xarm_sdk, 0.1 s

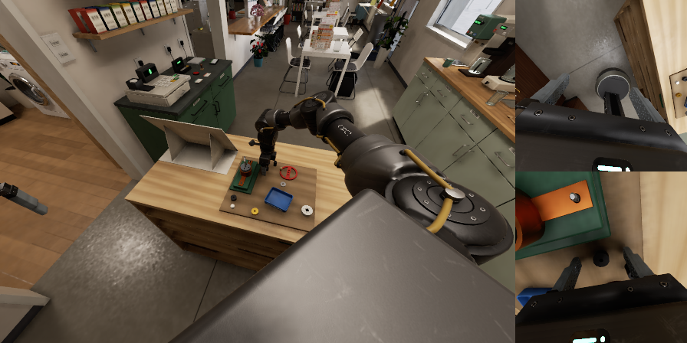R 589 -426 33, 0 0 -100, 62 -78 0, 77. L 549 315 360, 0 0 -100, 0 -100 0, 110. Head -35 49. Camera 114 -44 711, 54 -37 -76, -57 -82 0
right.set_servo_cartesian([588.9, -425.6, 33.1, -179.9, 0.1, 38.6])
right.set_gripper_position(592)
left.set_servo_cartesian([548.7, 315.3, 360.1, 180.0, 0.0, 0.0])
left.set_gripper_position(850)
head.move(-34.5, 49.5)

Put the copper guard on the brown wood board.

right.set_servo_cartesian([589.0, -425.6, 33.7, -180.0, 0.1, 38.6])
right.set_gripper_position(629)
left.set_servo_cartesian([548.7, 315.4, 360.2, 180.0, 0.0, 0.0])
